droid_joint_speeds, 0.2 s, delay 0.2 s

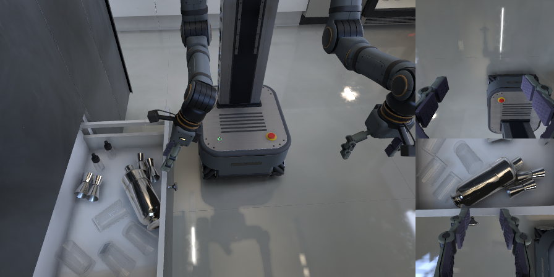R joints 1 -3 97 -29 -90 -87, 457 -303 208, 12 -44 -89, -99 5 -16, 47. L joints 23 0 86 0 -109 0, 531 217 281, 0 0 -100, 0 -100 0, 106. Torso joints 506. Camera 941 -218 860, -65 4 -76, 6 100 0

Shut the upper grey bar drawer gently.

[0.13, 0.12, -0.61, 0.10, 0.43, 0.24, 0.52, 0.00, 0.00, 0.00, 0.01, 0.00, 0.00, 0.00, 0.000]
